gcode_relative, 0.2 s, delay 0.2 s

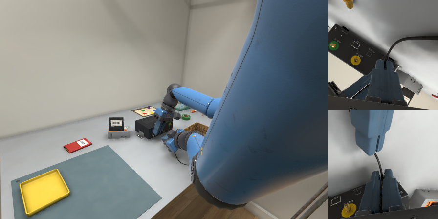R 614 -210 54, 16 31 -94, 5 94 32, 7. L 554 -208 41, 86 -25 -46, 5 91 -41, 2. Base. Camera 126 295 447, 62 -70 -36, -73 -68 6

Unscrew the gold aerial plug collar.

T1 G91 G1 X-0.4 Y0.3 Z-0.5 A-13.0 B0.6 C0.0 S0.5
T2 G91 G1 X0.0 Y0.0 Z0.0 A0.0 B0.0 C0.0 S0.1
